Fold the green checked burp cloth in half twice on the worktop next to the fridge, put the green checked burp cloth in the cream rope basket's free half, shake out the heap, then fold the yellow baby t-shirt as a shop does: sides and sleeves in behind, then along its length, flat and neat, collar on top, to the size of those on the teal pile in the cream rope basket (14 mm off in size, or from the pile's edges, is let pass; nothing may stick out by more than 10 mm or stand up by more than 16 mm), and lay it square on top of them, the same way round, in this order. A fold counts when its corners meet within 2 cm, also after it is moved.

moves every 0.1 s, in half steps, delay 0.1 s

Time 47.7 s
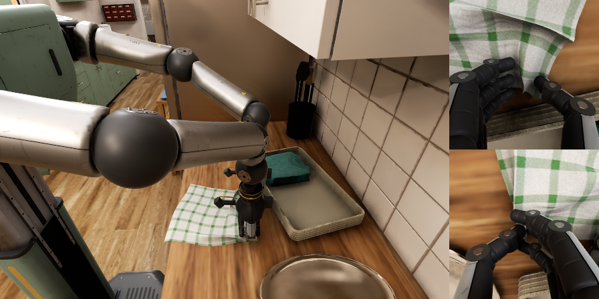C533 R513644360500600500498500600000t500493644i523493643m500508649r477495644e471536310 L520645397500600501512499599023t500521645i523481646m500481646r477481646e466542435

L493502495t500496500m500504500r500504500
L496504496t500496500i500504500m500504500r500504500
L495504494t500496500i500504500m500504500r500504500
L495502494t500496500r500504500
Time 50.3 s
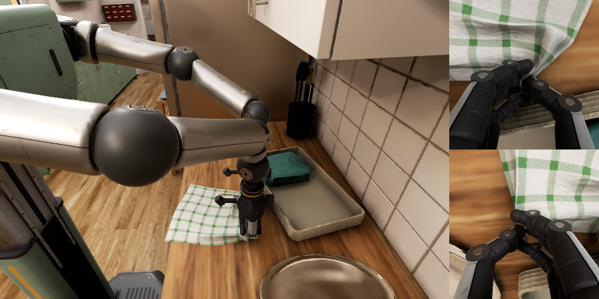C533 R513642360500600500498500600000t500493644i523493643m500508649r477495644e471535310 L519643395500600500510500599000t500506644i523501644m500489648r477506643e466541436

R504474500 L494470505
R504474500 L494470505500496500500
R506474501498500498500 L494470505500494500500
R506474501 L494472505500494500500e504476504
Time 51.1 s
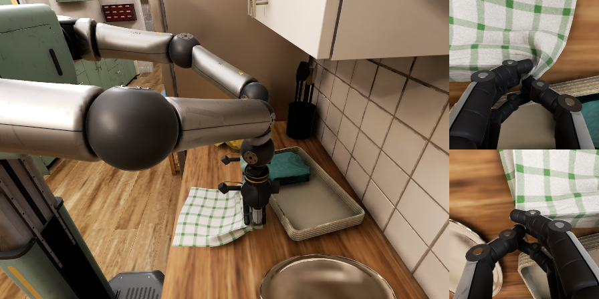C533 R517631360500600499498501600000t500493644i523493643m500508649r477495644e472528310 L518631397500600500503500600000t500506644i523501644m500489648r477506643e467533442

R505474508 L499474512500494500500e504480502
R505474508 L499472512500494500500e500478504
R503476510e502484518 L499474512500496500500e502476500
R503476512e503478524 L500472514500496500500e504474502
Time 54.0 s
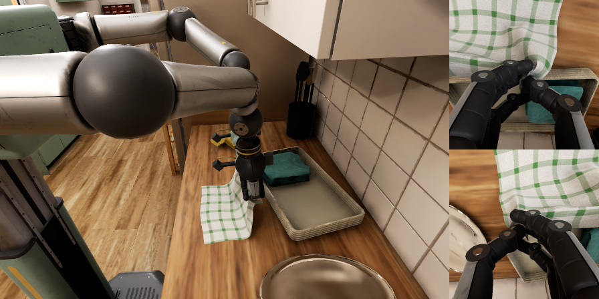C533 R516618371512599503493498600000t500493644i523493643m500508649r477495644e472519310 L514615407510599498487504599000t500506644i523502644m500488648r477506643e464517462

R476504499505496487500 L472504501497496490500
R475506497503498490500 L474504499497496490500
R475506497503500490500 L474502499497498488500
R474506497505500487500 L474504499497500488500i500503499
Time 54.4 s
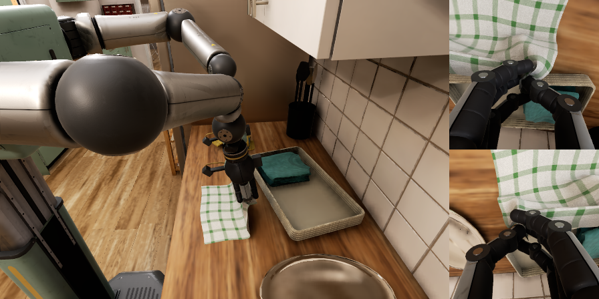C533 R511619370520598506491496599000t500493644i523493643m500508649r477495644e472519303 L508616407518598496484507599000t500506644i523502644m500488648r477506643e461518469

R474504497505500487500e496502480 L474504499497500488500e492504521
R474504497503500488500 L474504499497500486500e492500519
R475504497503500488500 L474504497497500486500e490506519
R475506497505500487500 L474506499497500488500e492510519
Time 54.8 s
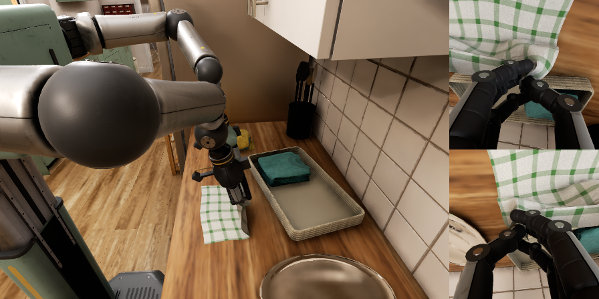C533 R506620370529595508490494599000t500493644i523493643m500508649r477495644e471520299 L504617407528596493485511598000t500506644i523502644m500488648r477506643e459519474

R477506496505500487500 L476504499497500488500
R475506497503500488500 L475506497497500486500
R477508496503500490500 L476508499497500486500
R478508498505500489500 L476508499497500488500
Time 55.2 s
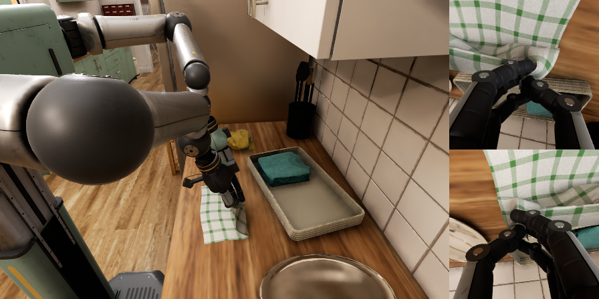C533 R502621370538592511490492599000t500493644i523493643m500508649r477495644e470522295 L499619407537592491486515598000t500506644i523502644m500488648r477506643e457521479

R478508498505500487500 L476508499497500488500
R477510496503500488500 L477508496497500486500t500487493
R479512496503500488500 L478510498497500486500
R480512498505500487500 L478512498497500488500
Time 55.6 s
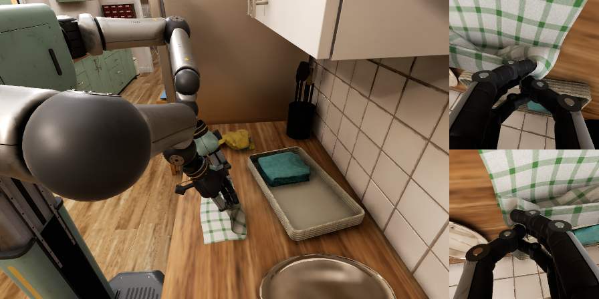C533 R498624369546588513489491599000t500493644i523493643m500508649r477495644e469524293 L495621406546588489488519597000t500506644i523502644m500488648r477506643e455524482

R478514498505500487500 L478514498497500488500
R480514498503500488500 L480514498497500486500
R482516498503500488500e500514502 L479516496497500486500
R480516500505500489500 L480516498497500488500
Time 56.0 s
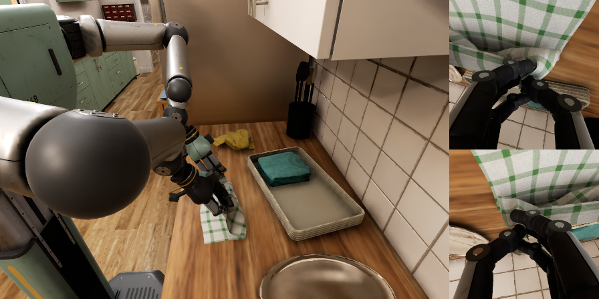C533 R494627369554583515488489599000t500493644i523493643m500508649r477495644e469529292 L491624406554583487490522597000t500506644i523502644m500488648r477506643e452529485

R482516500505500487500 L479516496497502488500e487520511
R484516498503500488500 L482516498497500486500e489514511
R482518498503500488500 L482518498497500486500e489516509
R484518498505500489500 L482518498497500488500e491514511
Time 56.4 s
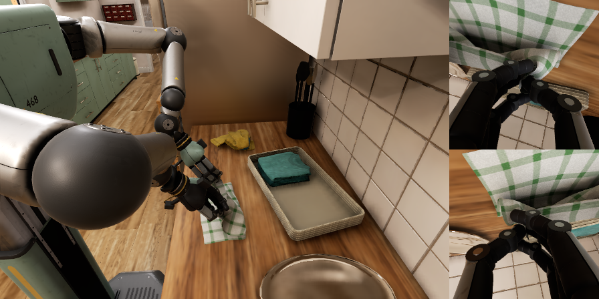C533 R491631369561577517487488598000t500493644i523493643m500508649r477495644e468532292 L487628406561578485492525596000t500506644i523502644m500488648r477506643e450534487

R484518500505500489500 L483518496497500488500e492518505
R486518498503500490500 L486518498497500488500e496518498
R486522500503500490500 L486520498497500488500e507514487
R488522499503500490500e509492531 L488520497497500488500e518512478
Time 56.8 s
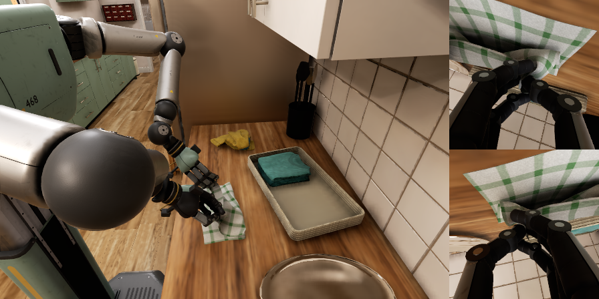C533 R488635369567572519486487598000t500493644i523493643m500508649r477495644e468535294 L484633406567572484494527596000t500506644i523502644m500488648r477506643e448537488

R488520497503500490500e510492537 L490520497497500490500e519516472
R490518497503500492500e511490543 L490518499497500490500e517522468
R492516499503500494500e509490543 L492516499497500490500e508530477
R492514499501500494500e506494538 L492512499497500492500e495540490
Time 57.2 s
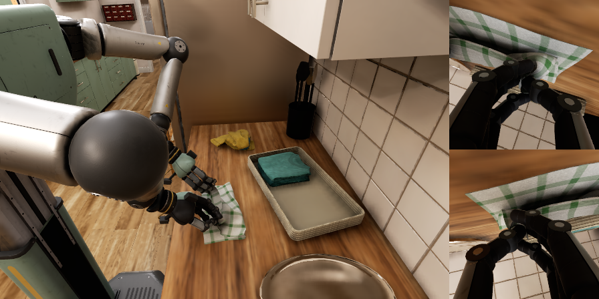C533 R486640369572567521485486598000t500493644i523493643m500508649r477495644e470533302 L482637406572567482496529596000t500506644i523502644m500488648r477506643e451541483

R494508499502500496500e503500524 L494508501499500494500e490532499
R496504498502500498500e501502508 L496502500500500496500e492520501
Re500504500 L498500498e494510501
hold
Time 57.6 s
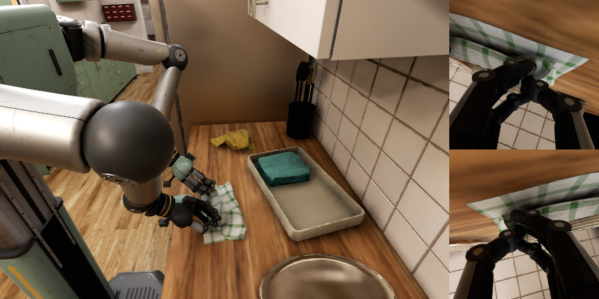C533 R485642369573565521485485598000t500493644i523493643m500508649r477495644e471533307 L481639406574565482497530595000t500506644i523502644m500488648r477506643e450547481

hold
hold
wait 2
R498496500 L498494498e493504507
R500492500 L500490498e487506513
